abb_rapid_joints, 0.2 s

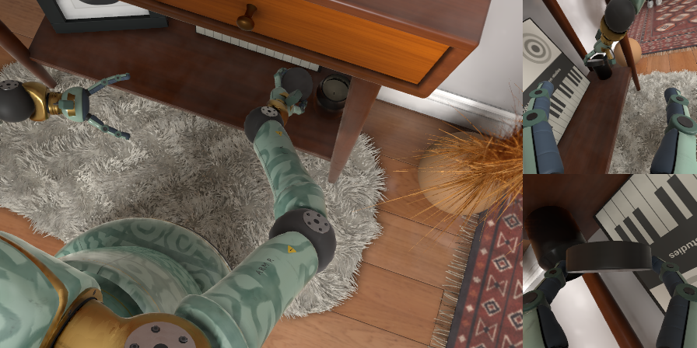R joints 60 25 -79 59 -7 -38 37, 554 -168 132, 75 -10 -65, 49 75 44, 61, tips 0 -37 97, 0 35 97. L joints 38 53 -61 96 -17 29 120, 380 81 249, 34 -92 -20, -88 -24 -40, 83, tips 0 50 96, 0 -49 97. Torso joints 17. Camera 201 -220 998, 19 6 -98, 33 -94 0
T_ROB_R: MoveAbsJ [60.0,25.5,-79.0,58.6,-7.5,-38.2,37.0], vmax, fine, tool0;
T_ROB_R: g_MoveTo 60.6;
T_ROB_R: Set_thumb [0.0,-37.0,96.9];
T_ROB_R: Set_index [0.0,34.5,97.0];
T_ROB_L: MoveAbsJ [37.9,53.4,-61.3,96.2,-17.1,29.5,120.1], vmax, fine, tool0;
T_ROB_L: g_MoveTo 83.2;
T_ROB_L: Set_thumb [0.0,49.7,96.4];
T_ROB_L: Set_index [0.0,-49.3,96.7];
Set_torso [17.3];

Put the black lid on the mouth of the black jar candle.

T_ROB_R: MoveAbsJ [63.3,25.5,-84.7,56.1,-7.6,-38.7,24.4], vmax, fine, tool0;
T_ROB_R: g_MoveTo 45.9;
T_ROB_R: Set_thumb [0.0,-17.5,95.9];
T_ROB_R: Set_index [0.0,5.6,92.0];
